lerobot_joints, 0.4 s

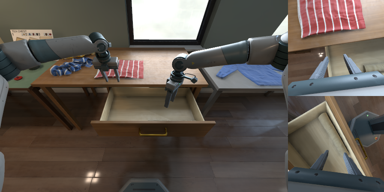R joints 106 32 -120 102 -73 66 10, 584 -158 820, -10 7 -99, -77 62 12, 64. L joints 99 36 -98 93 85 -79 -123, 713 207 899, 24 0 -97, -1 -100 0, 64. Torso joints 602. Base. Head 0 45. Camera 137 0 1329, 70 0 -71, 0 -100 0
{"right_j1.pos": 106.4, "right_j2.pos": 31.8, "right_j3.pos": -120.3, "right_j4.pos": 101.6, "right_j5.pos": -72.7, "right_j6.pos": 65.8, "right_j7.pos": 10.0, "right_grip.pos": 50, "left_j1.pos": 98.6, "left_j2.pos": 36.5, "left_j3.pos": -97.7, "left_j4.pos": 93.2, "left_j5.pos": 84.7, "left_j6.pos": -79.1, "left_j7.pos": -122.8, "left_grip.pos": 50, "t1.pos": 601.5, "forward.pos": 0.0, "left.pos": 0.0, "turn_left.pos": 0.0, "pan.pos": 0.1, "tilt.pos": 45.1}

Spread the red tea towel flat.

{"right_j1.pos": 110.6, "right_j2.pos": 28.5, "right_j3.pos": -120.4, "right_j4.pos": 102.5, "right_j5.pos": -71.2, "right_j6.pos": 65.8, "right_j7.pos": 30.3, "right_grip.pos": 50, "left_j1.pos": 98.6, "left_j2.pos": 36.5, "left_j3.pos": -97.7, "left_j4.pos": 93.2, "left_j5.pos": 84.7, "left_j6.pos": -79.1, "left_j7.pos": -122.8, "left_grip.pos": 50, "t1.pos": 601.5, "forward.pos": 0.0, "left.pos": 0.0, "turn_left.pos": 0.0, "pan.pos": 0.1, "tilt.pos": 44.9}
